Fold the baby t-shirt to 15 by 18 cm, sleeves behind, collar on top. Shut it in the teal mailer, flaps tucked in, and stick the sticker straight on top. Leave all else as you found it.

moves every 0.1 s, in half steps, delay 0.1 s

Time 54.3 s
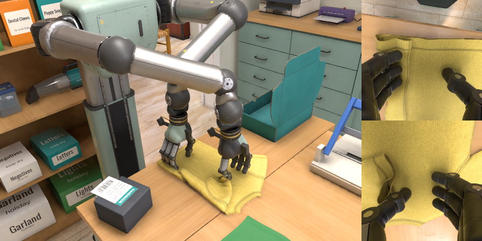C531 R530668445508599507571489570030t500475645i523523646m500523647r477523646e454566447 L487670467496600497572505570058t500539645i523464646m500463647r477463647e536563515

L500500503t500505500i500497500m500498500r500497499
L500496503
L500490503t500506500i500497500m500497500r500497500
L500484503t500505500i500497500m500497500r500497500
L498480501t500502500i500496500m500496500r500497500
L497478502m500496500r500497500
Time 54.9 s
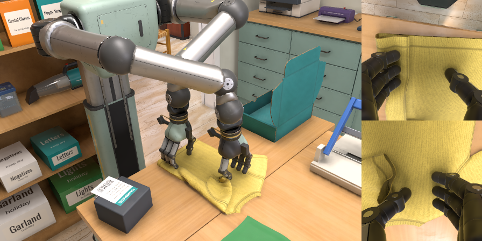C531 R530668445508599507571489570030t500475645i523523646m500523647r477523646e454566446 L488668467496600497571505570066t500545645i523461646m500461647r477460646e537562516

L497476502t500501500i500496500m500496500r500496500
L498476501
L500480500
hold
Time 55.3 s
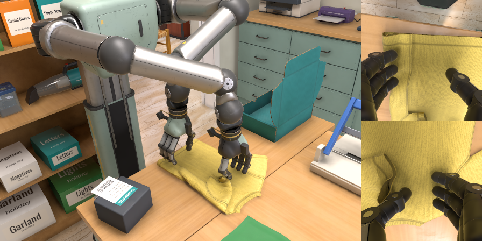C531 R530668445508599507571489570030t500475645i523523646m500523647r477523646e454566446 L487663468496600497571506570071t500545645i523457646m500457647r477456646e537559517

L498496501
hold
hold
R498494501 L502496506
R498488501498500501500t500499500i500501500m500501500r500501500 L504494509t500499500r500501500
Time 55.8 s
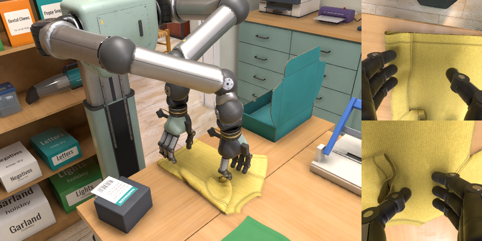C531 R530668445508599507571489570030t500475645i523523646m500523647r477523646e454566446 L487662467496600497571505570072t500546645i523456646m500456647r477456646e537559517

R498484501 L507492512
R497484502498500501500 L508490511
R496484501498500501500 L510490513i500501500m500501500
R496484501498500501500t500499500i500501500m500501500r500501500 L510490513t500499500i500502500r500501500
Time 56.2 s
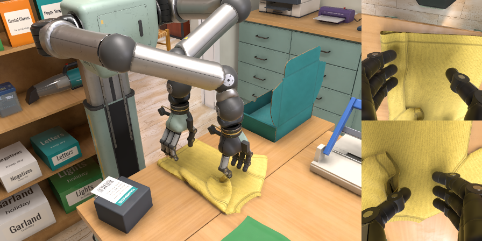C531 R530665444507600506571490570031t500475645i523524647m500524647r477524647e455565447 L489661469496600497571505570071t500545645i523456646m500456647r477456646e539558519

R496482501498500501500 L512488513t500496500m500502500r500502500
R496480501497500502500t500499500i500501500r500501500 L514488515t500499500
R494480499 L515488516t500497500i500502500m500502500r500502500
R494480499498500504500t500499500i500501500m500501500r500501500 L515488516t500493499i500505500m500504500r500505500e512486516
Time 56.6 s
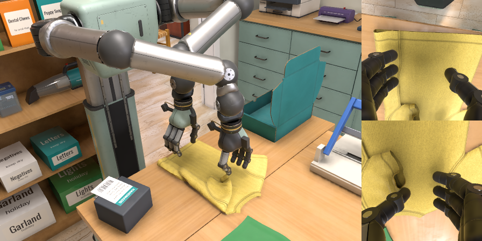C531 R529662444506600505571492570033t500474645i523524647m500524647r477524647e455562447 L492658472496600497571505570068t500543645i523458646m500457647r477457646e542556522

R493480498 L518488517t500499500i500501500m500501500r500501500
R490480497498500501500t500499500i500501500m500501500r500501500 L519488516499500498500t500495500i500503500m500504500r500504500
R481480494497500502500 L522488516t500501500i500501500m500501500r500500501
R473480490t500499500i500501500m500501500r500501500 L522486516t500500501m500501500r500501500
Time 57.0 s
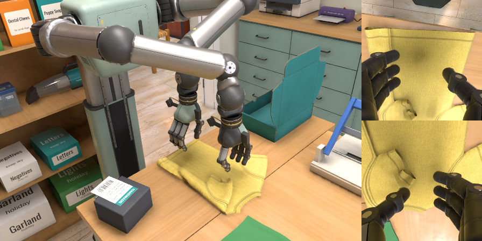C531 R528658443504600503571494570034t500473645i523525647m500525647r477525647e455559447 L496656476496600496572506570062t500540645i523460646m500460647r477460646e545553526

R461480484498500501500t500499500 L523488518t500501500
R449478478500500503500t500499500i500501500m500501500r500501500 L526488518t500499500i500502500m500502500r500502500
R444478475500500503500t500499500r500501500 L528490517t500496499
R441480474498500501500t500499500i500501500m500501500r500501500 L529490518t500499500i500501500m500501500
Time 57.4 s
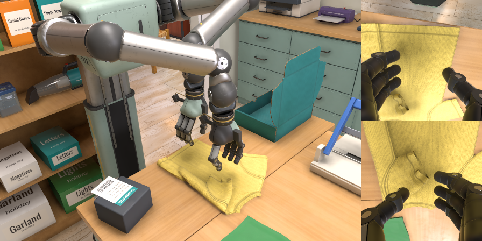C531 R521653440503600502571497570036t500472645i523526647m500526647r477526647e448555442 L502653479496600496572506570061t500540645i523461646m500461647r477461646e549552532

R439484475497500502500t500499500i500501500r500501500e456478471 L534490519t500498500i500501500m500501500r500501500
R443484480498500504500t500499500m500501500 L542490519t500493500i500504500m500504500r500504500
R456490491t500498500i500501500m500501500r500501500 L544490519502500499500t500498500i500503500m500503500r500503500
R468494497500500503500 L546490518t500497500
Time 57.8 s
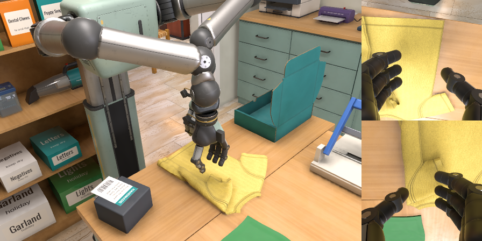C531 R507649434501600500571499570038t500471645i523527647m500527647r477527647e436550433 L511651483496600496572505570054t500536645i523464647m500464647r477464647e555550541

R473496508498502501500i500501500m500502500r500501500 L548492514t500492498i500505499m500505499r500505499e513490530
R476498521i500501500r500501500 L548492511t500498500i500503500m500503500r500503500
R472498533500502500500t500499500i500502500r500502500 L544492509t500497500
R467498542 L538494507502500499500t500494500i500503500m500503500r500503500
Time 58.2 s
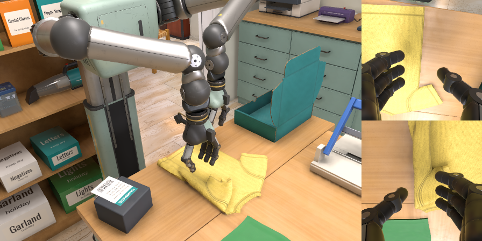C531 R502649435501600500572500569041t500470645i523528647m500529647r477528647e433549432 L521650486496600497572505570046t500531644i523468646m500468646r477468646e557548547

R466500548500502500500t500499500m500501500 L531496502t500500501i500502500m500502500r500502500
R464500552t500499500 L526496495t500497500i500502500m500502500r500502500
R464500552501502502500t500498500i500501500m500501500r500501500e489496496 L521498492t500503500
R467500550 L519500488t500502500m500501500
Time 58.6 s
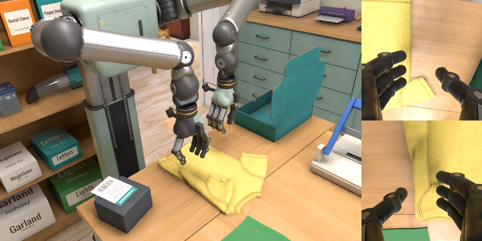C531 R495649445501600499573500569042t500469645i523529647m500529647r477529647e428549429 L529649486497600497572504570042t500530645i523470646m500469646r477470646e558548550

R471498544500502500500i500501500m500501500r500501500 L518502487500500497500
R476498538500502500500i500501500r500501500 L518502487t500500501i500501500m500501500r500501500
R481500534 L518504484t500497500
R488502534e510492507 L517506482t500499500
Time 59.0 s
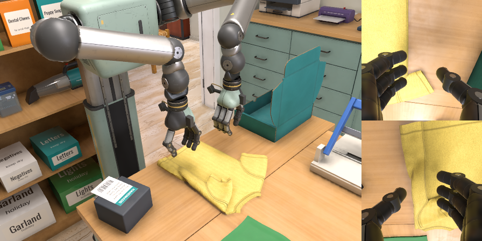C531 R489649455500600499574500567045t500468645i523530647m500530647r477530647e426549428 L533650483498600498572503570043t500531645i523470646m500470646r477470646e558549549

R495502534500502500500e514488509 L518506481i500501500m500501500r500501500
R500502533 L518506481
R504506535 L518508481i500501500m500501500
R509508536 L517510480t500499500m500501500r500501500
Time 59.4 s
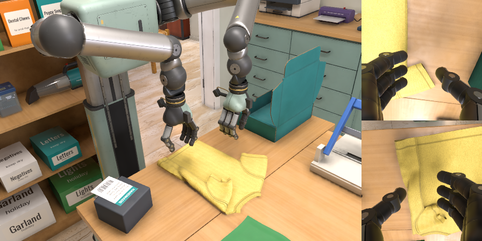C531 R488650462500600499575500567045t500468645i523531647m500530647r477531647e429547430 L538651479498600498572503570041t500530645i523471646m500471646r477471646e557550546

R514506535500502500500 L516508478t500497499
R515506534 L516508478t500494499i500502500m500503500r500503500
R516508535 L516510478t500499500i500500501m500501500r500501500
R518508534 L514510479t500496500i500502500m500502500r500502500e488502477
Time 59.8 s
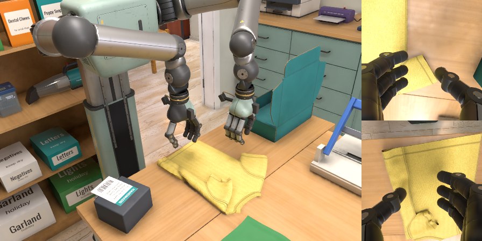C531 R491651470500600499575500566045t500468645i523531647m500530647r477531647e435549433 L542654474498600498572503570038t500528644i523472646m500472646r477473646e556552543

R520508533 L513508478t500502500i500501500m500500501r500500501e486502475
R520506530500502500500 L513508478m500500501
R520506527 L510510480m500499500r500499500
R520508527 L510508480m500500499r500500499
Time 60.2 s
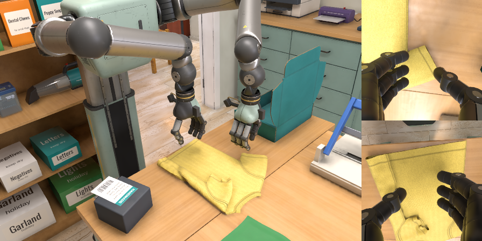C531 R496653477500600499576501566045t500468645i523531647m500530647r477531647e442551437 L546656469498600498572503570036t500527644i523473647m500473647r477473647e554553538

R519508526 L511508482
R518506521 L510508483
R517504520 L506508485
R516504518502502499500e516500515 L506506488t500499500i500501500m500501500r500501500
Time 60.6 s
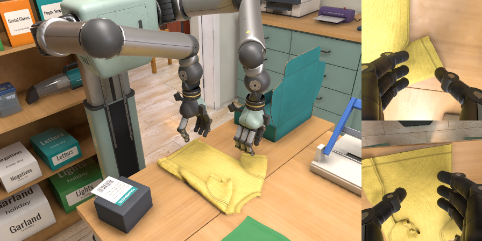C531 R500655482500600499576501565045t500468645i523531647m500530647r477531647e448553441 L549659465498600498572503570037t500528644i523473647m500473646r477473646e552555534

R514504515e516502515 L506506488t500497500i500502500
R511502512 L504506489t500500501i500501500
R506500508 L501502494t500497500i500502500m500501500r500501500
Lt500501500i500499500m500500501r500500501
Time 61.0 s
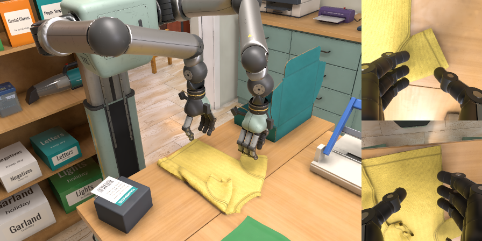C531 R504656485500600500576500565045t500468645i523531647m500530647r477531647e451554445 L551660462498600498572503570035t500527645i523474647m500474646r477474646e550557531

L497496500i500499500
Lt500501500i500499500
hold
L497502502
L497508502502500499500
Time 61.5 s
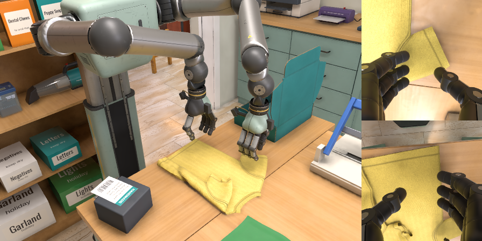C531 R504656486500600500576500565045t500468645i523531647m500530647r477531647e451554445 L551660461498600498572503570036t500528645i523474647m500474647r477474647e550557531

L497508502
L496508501
L496508501
L497508502
